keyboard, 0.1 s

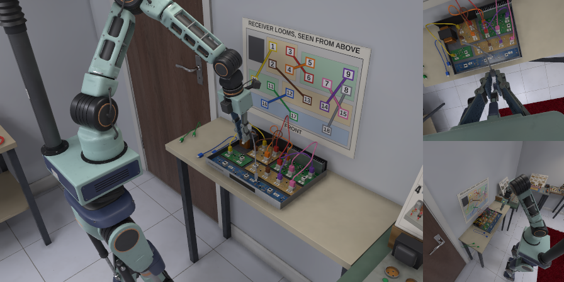R 61 732 1153, 15 98 14, 67 0 -75, 12. Base. Camera 991, -3 55 84, 100 6 0

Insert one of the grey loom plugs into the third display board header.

> d9 f14 s4 i3 l3 x12
